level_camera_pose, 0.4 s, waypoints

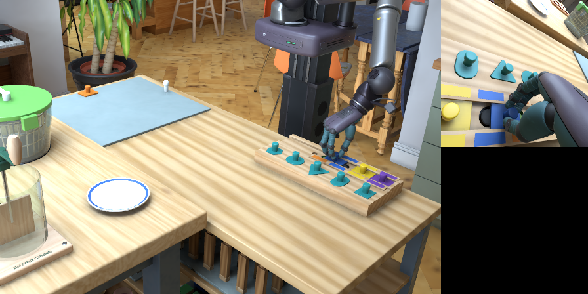R 359 692 1329, -2 100 -2, -95 -2 -32, 12, tips 15 32 124, 24 59 125, 6 61 124, -10 43 56, -22 42 51. Base. Camera 751, 2 46 89, 100 -4 0
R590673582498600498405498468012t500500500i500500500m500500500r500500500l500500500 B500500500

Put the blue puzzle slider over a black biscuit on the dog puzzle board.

R595673577499600498405498468000t501508498i499495498m500496498r500499500
